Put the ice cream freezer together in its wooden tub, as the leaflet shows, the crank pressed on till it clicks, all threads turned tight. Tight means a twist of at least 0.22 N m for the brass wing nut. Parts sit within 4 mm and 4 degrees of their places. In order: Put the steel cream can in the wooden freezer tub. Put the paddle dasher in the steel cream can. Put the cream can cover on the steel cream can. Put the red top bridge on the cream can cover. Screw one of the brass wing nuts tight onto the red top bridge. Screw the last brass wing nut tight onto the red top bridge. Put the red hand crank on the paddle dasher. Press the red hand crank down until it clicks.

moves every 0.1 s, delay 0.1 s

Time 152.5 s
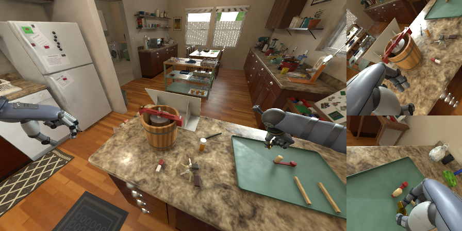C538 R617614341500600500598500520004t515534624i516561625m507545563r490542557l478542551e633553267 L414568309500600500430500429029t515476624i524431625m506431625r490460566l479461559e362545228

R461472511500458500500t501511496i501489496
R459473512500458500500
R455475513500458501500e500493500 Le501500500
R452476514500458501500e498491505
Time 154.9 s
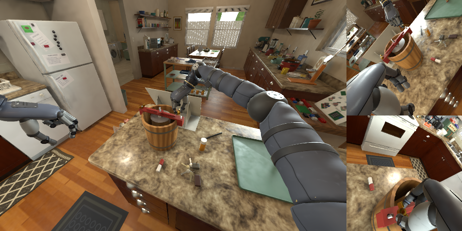C538 R508588373500600501410500457004t515534624i516561625m507545563r490543556l478542551e569547320 L414567309500600500430500429029t515476624i524431625m506431625r490460566l479461559e362545227

Rt501504499i501496499m500500501r500500501l501500501
Rm500500502l501499502
Rm500500503r500500502
R501500499
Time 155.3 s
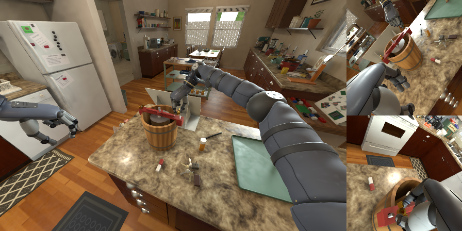C538 R507587373500600500410500457005t516534624i516562625m507545563r490543557l479542552e568546320 L414567309500600500430500429029t515476624i524431625m506431625r490460566l479461559e362545227

R503500499
R505501498
R505501497
R505501497
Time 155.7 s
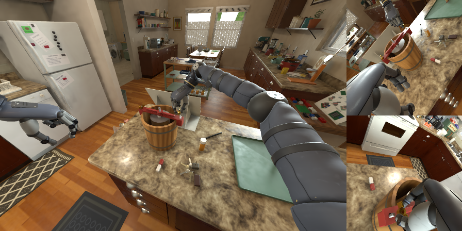C538 R508588373500600501410500457005t516534624i516562625m507545565r490543558l479541553e569547320 L414567309500600500430500429029t515476624i524431625m506431625r490460566l479461559e362545228

R504502498
R503504499
R502505500
R501505500e501499500
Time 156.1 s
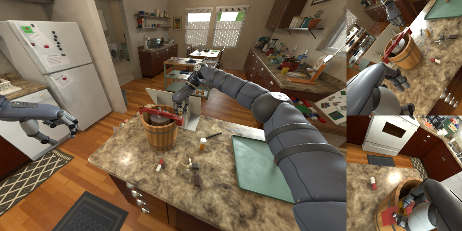C538 R510589372500600501410500457005t516534624i516562625m507545565r490543558l479541553e572547320 L414567309500600500430500429029t515476624i524431625m506431625r490460566l479461559e362545228

R500505500
R500505500
R500505499
R501505500
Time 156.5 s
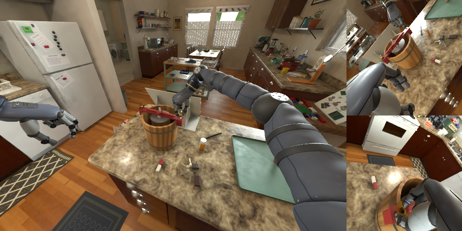C538 R510591372500600500410500457005t516534624i516562625m507545565r490543558l479541553e572548320 L414567309500600500430500429029t515476624i524431625m506431625r490460566l479461559e362545227

R501505500
R500506500500501500500
R500504500500512500500
R500502500500526500500i500494499r500499500
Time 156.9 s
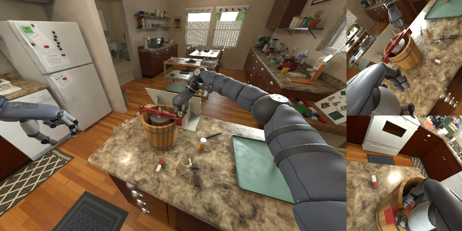C538 R510593372500600501410500457004t516534624i516562625m507545565r490543558l479541553e573549320 L414567309500600500430500429029t515476624i524431625m506431625r490460566l479461559e362545227

R501499500500493500500t500506498i500493498
Rm500500499r500500499
Rt500504499i501490497l500500499
Ri501492498
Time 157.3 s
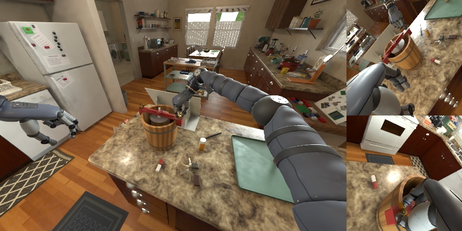C538 R510593372500600501409500458003t516535624i515562625m507545565r490542558l479541553e572550320 L414567309500600500430500429029t515476624i524431625m506431625r490460566l479461559e361545228

Rt498506499i501493498m500500499l500501499
hold
R500501501500508500500t499504499i501494498e509495498
R499501501500523500500t499504499i501493498
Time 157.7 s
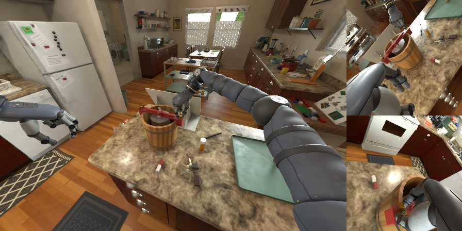C538 R510593372500600501409500458003t516535624i515562625m507545564r490542557l478542552e573550320 L414567309500600500430500429029t515476624i524431625m506431625r490460566l479461559e362545228

R499500501500528501500t499506498i501492497
R500500501500517501500t499509497i501491497r499501499
Rt500510497i501490497m500500499
Rt502511497i502489497
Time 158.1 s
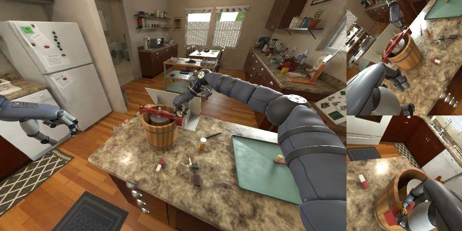C538 R510593372500600500401500486003t514534624i516561625m507545564r490542557l478542552e582548318 L414567310500600500430500429029t515476624i524431625m506431625r490460566l479461559e361545228

Ri502488496r500500499
Rt501506498i501494498
R501500502500501500500t499501500i499500500m500500501r501500500
R502499505500503500500t499499500i499502500r500500501
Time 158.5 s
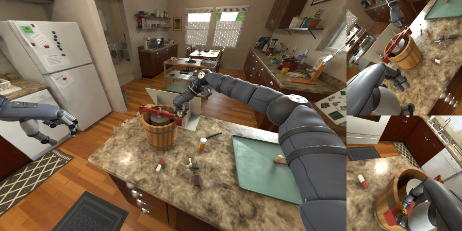C538 R510593372500600500401500486003t515534624i516560625m507545563r490543556l478542551e583548317 L414567309500600500430500429029t515476624i524431625m506431625r490460566l479461559e362545228

R503496513500505500500t499498500i499503500
R509496517500507499500t499496500i500503500r499500500
R517497513500508497500t500491500i500506500m500500502r500499501l500499501
R523498503500509495500t500487500i500511500m500501504r500498504l500498504e514489493
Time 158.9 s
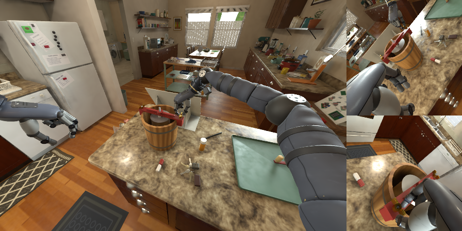C538 R512592376501600500400501493008t514532624i515564625m507545564r490543557l478542552e582547317 L414567309500600500430500429029t515476624i524431625m506431625r490460566l479461559e362545227

R523498489500509494500m499500506r500500504l500499504e524488489
R517499479500509494500i500504499m499500506r500499503e527489487
R504499473500509495500t501497500m500499505r500500502l500500503
R491499474499508496500i502498500m500500502r500500502
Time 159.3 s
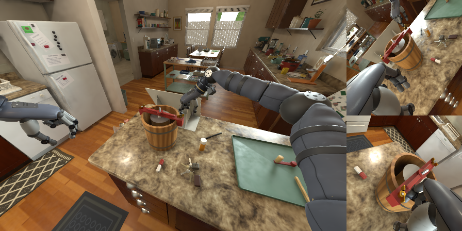C538 R521592373509600500401509507027t514520624i514578625m506545570r490542561l478540555e590543313 L414567309500600500430500429029t515476624i524431625m506431625r490460566l479461559e362545227

R478499482499508498500i502498501m500500502r500500502
R474501497499508499500m500500502r500500502l501500501
R478501513500508500500i501504501r500500502l501500501
R490502522500509500500r500500502
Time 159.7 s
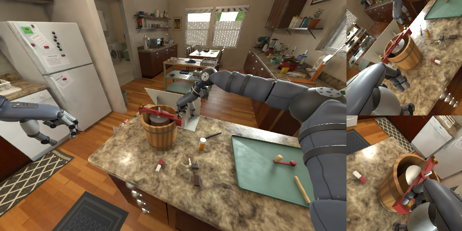C538 R514591368512599498403512521024t515518624i516571625m506544573r490541563l478540558e590540313 L414567310500600500430500429029t515476624i524431625m506431625r490460566l479461559e361545228

R506502523500509500500i499506500m500499501l500499501e493499503
R519501515500509500500r500499501e505496497
R526500501500509500500i498502500r500499501
R523500486500509500500l501500501
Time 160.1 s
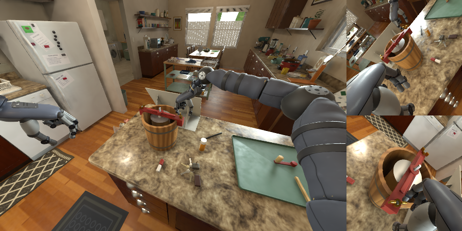C538 R516592375512599496407512533028t515518624i516578625m506543574r490541565l478539559e588539314 L414567309500600500430500429029t515476624i524431625m506431625r490460566l479461559e362545227

R512500475500509500500i499497500
R498500473500509500500i500495500
R483500478500509500500i501493500
R474500488500509500500i502494500e489488503
